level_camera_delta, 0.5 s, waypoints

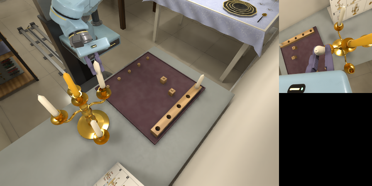R -139 368 347, 38 70 -60, -84 0 -54, 17. Camera 684, 2 82 58, 100 -2 0

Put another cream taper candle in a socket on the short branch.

R496522496499500500483
